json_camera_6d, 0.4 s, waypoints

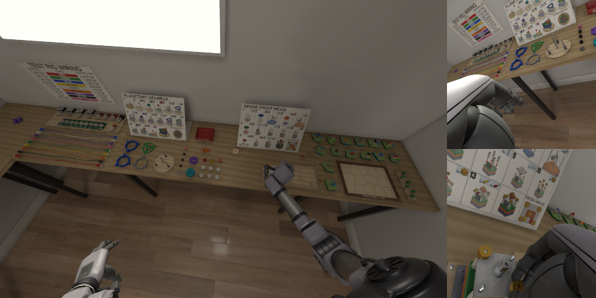R 317 134 924, -1 53 85, 62 -67 42, 10, tips 15 35 125, 22 61 125, 5 59 125, -12 43 56, -28 40 50. L -380 394 567, 0 53 85, 47 75 -47, 96, tips 15 12 123, 26 -105 124, 5 -106 125, -16 -106 122, -40 -102 103. Base. Head -28 58. Camera 961, 0 -53 -85
{"right": {"position": [0.317, 0.134, 0.924], "rotation": [-0.788, -0.529, 0.315, 0.615, -0.666, 0.422], "gripper": 0.010, "thumb": [0.015, 0.035, 0.125], "index": [0.022, 0.061, 0.125], "middle": [0.005, 0.059, 0.125], "ring": [-0.012, 0.043, 0.056], "little": [-0.028, 0.040, 0.050]}, "left": {"position": [-0.380, 0.394, 0.567], "rotation": [0.883, -0.397, 0.249, 0.469, 0.749, -0.467], "gripper": 0.096, "thumb": [0.015, 0.012, 0.123], "index": [0.026, -0.105, 0.124], "middle": [0.005, -0.106, 0.125], "ring": [-0.016, -0.106, 0.122], "little": [-0.040, -0.102, 0.103]}, "base": [0.000, 0.000, 0.000], "head": [-0.488, 1.013]}

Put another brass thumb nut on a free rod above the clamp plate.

{"right": {"position": [0.317, 0.133, 0.923], "rotation": [0.016, -0.849, 0.528, 1.000, 0.016, -0.006], "gripper": 0.000, "thumb": [0.017, 0.048, 0.120], "index": [0.021, 0.052, 0.122], "middle": [0.005, 0.053, 0.123], "ring": [-0.012, 0.043, 0.056], "little": [-0.028, 0.040, 0.050]}, "left": {"position": [-0.380, 0.394, 0.567], "rotation": [0.883, -0.398, 0.248, 0.469, 0.749, -0.468], "gripper": 0.096, "thumb": [0.015, 0.012, 0.123], "index": [0.026, -0.105, 0.124], "middle": [0.005, -0.106, 0.125], "ring": [-0.016, -0.106, 0.122], "little": [-0.040, -0.102, 0.103]}, "base": [0.000, 0.000, 0.000], "head": [-0.487, 1.013]}
